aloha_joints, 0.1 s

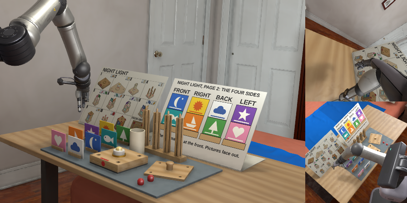R joints 125 -3 -7 100 -62 21 45, 551 -138 128, 0 -1 -100, 93 36 -1, 77, tips 13 -6 105, 20 85 105, 6 84 106, -8 34 55. Torso joints 824. Base. Camera -1076 -964 526, 94 29 -20, 31 -95 4
[2.189, -0.051, -0.116, 1.752, -1.075, 0.373, 0.789, 0.96, 0.013, -0.006, 0.105, 0.020, 0.085, 0.105, 0.006, 0.084, 0.106, -0.008, 0.034, 0.055, 0.824, 0.000, 0.000, 0.000]

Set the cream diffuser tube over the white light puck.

[2.237, 0.101, -0.178, 1.797, -1.354, 0.461, 0.786, 0.98, 0.013, -0.006, 0.104, 0.020, 0.085, 0.105, 0.006, 0.085, 0.106, -0.008, 0.034, 0.055, 0.824, 0.000, 0.000, 0.000]
